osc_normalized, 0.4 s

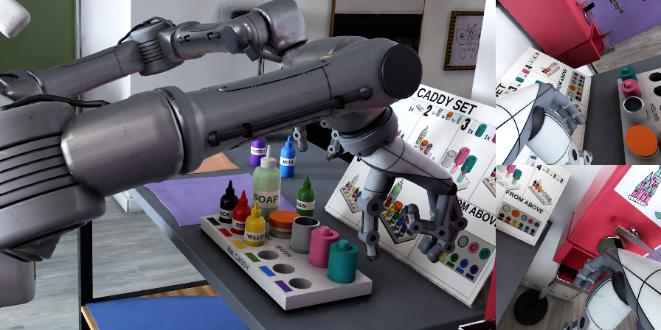R 468 -527 184, 0 0 -100, 97 -26 0, 56, tips 13 15 134, 25 86 135, 7 87 135, -11 44 71. L 613 -102 170, 0 0 -100, -51 86 0, 40, tips 14 -22 134, 25 -78 135, 6 -79 135, -11 -44 71. Base. Camera -56 -1136 525, 44 85 -31, 90 -44 6

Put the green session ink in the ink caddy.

[0.000, 0.000, 0.000, 0.000, 0.000, 0.000, -0.08, 0.000, 0.000, 0.000, 0.000, 0.000, 0.000, 0.000, 0.000, 0.000, 0.000, 0.000, 0.000, 0.130, 0.319, -0.156, 0.004, 0.013, -0.222, 0.22, 0.000, 0.000, 0.000, 0.000, 0.000, 0.000, 0.000, 0.000, 0.000, 0.000, 0.000, 0.000, 0.000, 0.000, 0.000]
